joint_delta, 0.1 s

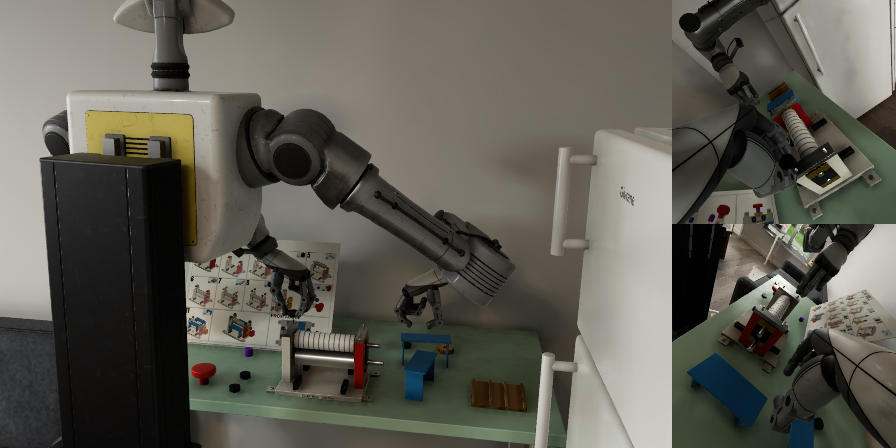R joints 21 51 -25 96 91 -83 -75, 524 -340 133, 0 0 -100, -18 98 0, 18, tips 16 27 122, 17 75 124, 7 47 80, -11 44 71. L joints 24 22 -56 123 37 -74 -4, 423 -57 166, 1 -4 -100, -20 98 -4, 17, tips 16 -33 134, 26 -67 135, 7 -67 135, -11 -47 60. Torso joints 923. Base. Camera -945 -721 707, 91 37 -21, 38 -93 1

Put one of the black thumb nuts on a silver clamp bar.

R500500500500500500500516t497487509i501517510m498508525r500500500 L500500500500500500500485t502482494i499508497m499510495r499501500 B500500500
